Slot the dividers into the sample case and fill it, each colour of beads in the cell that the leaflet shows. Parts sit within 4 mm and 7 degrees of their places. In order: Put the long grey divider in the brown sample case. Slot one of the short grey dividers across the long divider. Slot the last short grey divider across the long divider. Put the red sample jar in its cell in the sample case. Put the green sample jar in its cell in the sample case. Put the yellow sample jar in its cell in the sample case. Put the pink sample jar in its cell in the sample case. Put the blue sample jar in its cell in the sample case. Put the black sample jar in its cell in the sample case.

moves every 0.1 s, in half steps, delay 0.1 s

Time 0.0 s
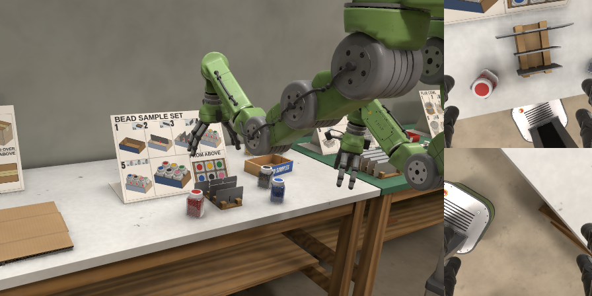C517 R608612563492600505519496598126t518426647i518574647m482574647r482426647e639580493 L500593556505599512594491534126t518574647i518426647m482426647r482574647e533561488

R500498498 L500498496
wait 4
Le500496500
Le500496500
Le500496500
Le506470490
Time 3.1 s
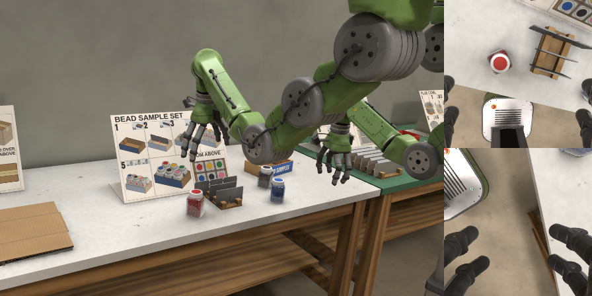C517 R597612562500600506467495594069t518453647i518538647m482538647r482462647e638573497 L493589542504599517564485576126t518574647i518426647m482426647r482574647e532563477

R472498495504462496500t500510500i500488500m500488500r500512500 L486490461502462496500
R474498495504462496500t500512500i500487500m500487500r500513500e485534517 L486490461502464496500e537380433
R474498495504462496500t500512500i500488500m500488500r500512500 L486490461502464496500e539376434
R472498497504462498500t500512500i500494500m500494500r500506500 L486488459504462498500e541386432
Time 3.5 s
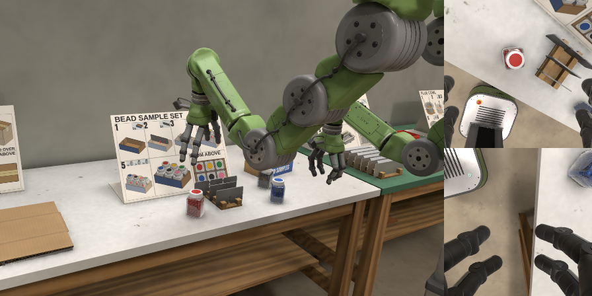C517 R591612561502600509442494581042t518466647i518524647m482524647r482476647e637573499 L490588534502598519540482590126t518574647i518426647m482426647r482574647e532564471

R474498495502462496500t500512500i500496500m500496500r500504500 L488490457502462498500e543394434
R474496495504460498500t500503499i500494498m500494498r500506498 L488486455502462498500e543392436
R474498495504462498500t500511496i500480492m500480492r500520492 L490486456500462496500e543392440
R474498495504462500500t500504500i500501500m500501500r500499500 L490486454498462494500e543392440
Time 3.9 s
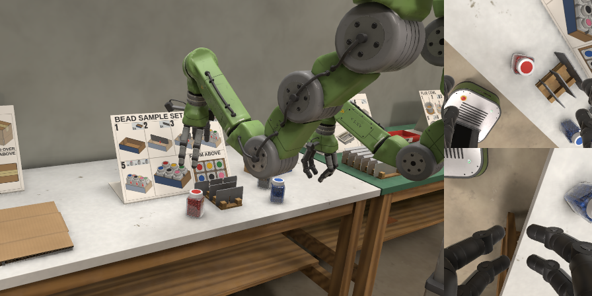C517 R585612561501599512422494562020t518480647i518516647m482516647r482484647e635575501 L486586527497597524514477596126t518574647i518426647m482426647r482574647e533567465

R474498495504462500500t500508498i500492497m500492497r500508497 L490484456498464494500e542390444
R474498497504460500500t500499502i500510504m500509503r500491503 L490484458496464494500e542390446
R474498497502460498500 L492484458494464492500e542388450
R472498495502462498500 L492484456494462492500e540388450
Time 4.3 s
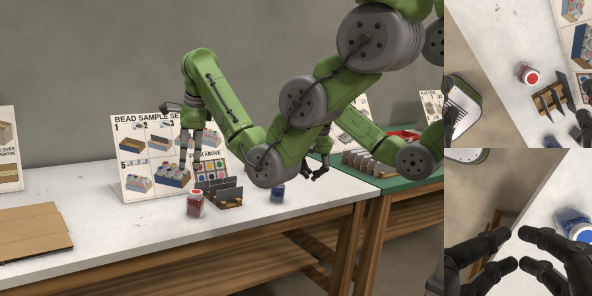C517 R579612560498599515408493538006t518486645i518508644m482508644r482492644e634575501 L482585520491596527488472595126t518574647i518426647m482426647r482574647e533570460

R474498495502462500500 L492482456494462490500e540388454
R474498495502462500500 L490480456492464490500e538386456
R474498497502462502500 L492480456493464488500e538384458
R474498497502460502500 L492480456491464488500e536384459
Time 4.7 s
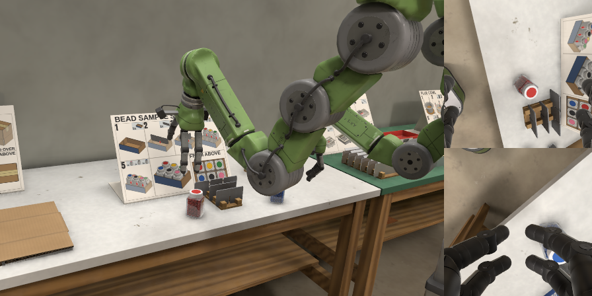C517 R574612559495599515401494511016t518484647i518516647m482516646r482484646e632575503 L478584512484595527462469587126t518574647i518426647m482426647r482574647e534572456

R474500495502460500500 L492480456491464486500e534382463
R474500495502460500500 L492478456491464484500e531382465
R474498497502462500500 L494476456489462484500e529380467
R474498497500462500500 L494476456489462482500e529380471
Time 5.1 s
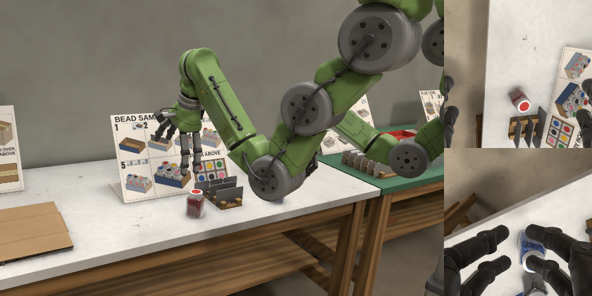C517 R568612559491599514402494482016t518484647i518516647m482516646r482484646e631575504 L474582504478594526440466572126t518574647i518426647m482426647r482574647e535574453

R476498497500462500500 L494476456489464480500e525378471
R474498497500460500500 L494474456489464478500e523376473
R474498497500460500500 L496474456489464476500e521376477
R474498497500462500500 L496472456487464475500e519374477
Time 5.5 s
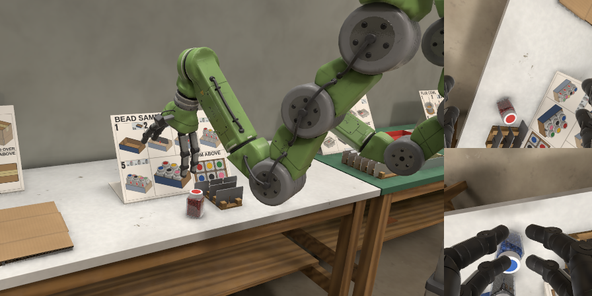C517 R562612558488599512410494456016t518484647i518516647m482516646r482484646e628574506 L471581497472593524423464552126t518574647i518426647m482426647r482574647e535575450

R474498497500462500500 L496472456487464473500e515372481
R474498497500462500500 L498470456487462471500e513370481
R474498497500462498500 L498470454489462468500e511368482
R474498497500462498500 L498468454489464468500e509366482
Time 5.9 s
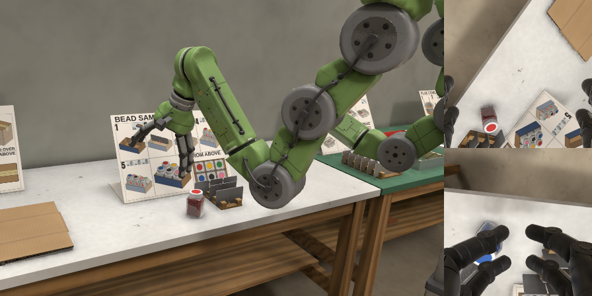C517 R556612558486599508426495433016t518484647i518516647m482516646r482484646e624572509 L467580489467592521412462528126t518574647i518426647m482426647r482574647e535575448

R474498497498460498500 L500468454487464465500e507364484
R474498497498460498500 L500468456488464463500e505362486
R474498497500462498500 L502466456490464462500e503360486
R474498497500462498500 L502464456492464460500e501356486
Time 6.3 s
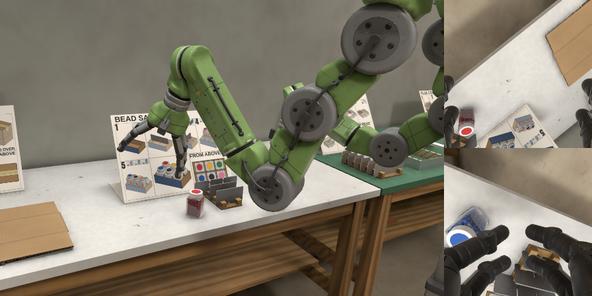C517 R550612557487599503448495415016t518484647i518516647m482516646r482484646e619570512 L463578482464592518407463502126t518574647i518426647m482426647r482574647e534575446

R474498497500462496500 L504464454492464458500e501352486
R474498497500462496500 L504462454492464458500e501348486
R474498497500462496500 L504462456492464456500e501344486
R474498497502460496500 L504462456492464456500e501340486
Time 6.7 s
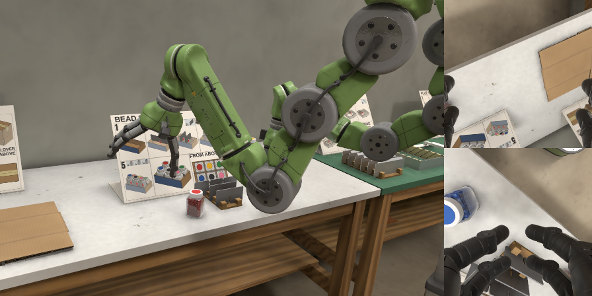C517 R544612557489599499473496404016t518484647i518516647m482516646r482484646e613568515 L459577474462591517409466475126t518574647i518426647m482426647r482574647e533575443

R474496499502460496500 L506462456492464454500e501338486
R474498499502462496500e472476511 L506460456494464454500e503336486
R474498497502462496500 L506460456494464452500e503334486
R474498495502462496500 L508460456496464452500e503334486
